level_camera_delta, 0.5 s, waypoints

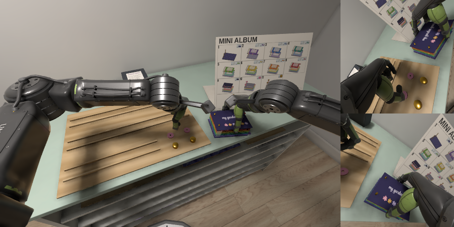R 232 422 382, -2 100 1, -8 -1 100, 92, tips 15 -6 124, 23 101 126, 6 101 125, -10 43 56, -22 42 51. L 34 410 357, -2 100 -3, -34 -3 -94, 21, tips 17 -22 107, 17 -72 108, 6 -44 74, -10 -40 66, -22 -39 60. Base. Head 6 46. Camera 1275, 0 72 70, 100 0 0

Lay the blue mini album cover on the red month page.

R500500500500500500485t500512502i499491502m500495501r500499500l501500501 L535534505500500499500t501500500i500500500m500500500r500500500l500500500 B500500500
